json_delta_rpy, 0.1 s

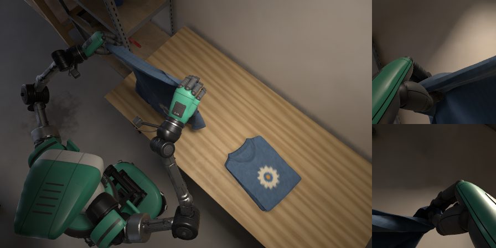R 598 -121 1452, 86 23 -45, 44 12 89, 0, tips 17 49 120, 21 62 127, 4 57 126, -12 49 122, -28 52 109. L 574 227 1345, 70 -43 -57, -64 -1 -77, 0, tips 17 -39 125, 22 -52 126, 4 -47 125, -12 -47 122, -28 -49 109. Base. Camera 336 -334 2077, 23 21 -95, 67 -74 0

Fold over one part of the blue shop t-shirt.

{"right": {"position": {"x": -0.9, "y": -0.7, "z": -2.1}, "rotation": {"roll": -0.4, "pitch": 0.8, "yaw": 0.0}}, "left": {"position": {"x": 3.4, "y": 3.6, "z": 14.2}, "rotation": {"roll": 1.8, "pitch": -1.7, "yaw": 1.0}}}
